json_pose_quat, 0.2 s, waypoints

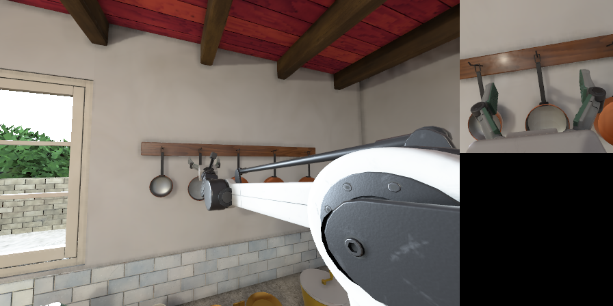R 870 99 1749, 91 4 42, 4 -100 0, 126. Base. Head -15 -3. Camera 66 177 1749, 96 -26 5, -26 -97 0
{"arm": {"position": [0.870, 0.099, 1.749], "rotation": [0.017, -0.537, -0.013, -0.843], "gripper": 0.126}, "base": [0.000, 0.000, 0.000], "head": [-0.263, -0.051]}

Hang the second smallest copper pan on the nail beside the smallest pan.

{"done": true}
